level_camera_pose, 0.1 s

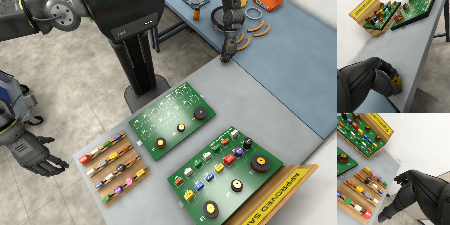R -338 457 46, 0 100 0, 60 0 -80, 81, tips 13 -10 103, 18 89 104, 3 90 105, -11 90 102, -24 88 86. L 299 707 596, 0 100 0, -10 0 100, 22, tips 12 -20 105, 20 -54 106, 5 -56 105, -8 -34 55, -18 -33 50. Base. Camera 702, -2 94 35, 100 2 0
R415614262500600500560500420081t500500500i500500500m500500500r500500500l500500500 L575677399500600500490500600022t500500500i500500500m500500500r500500500l500500500 B500500500

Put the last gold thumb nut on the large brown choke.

L575677399500600500490500600007t501499499i500502499m500503500
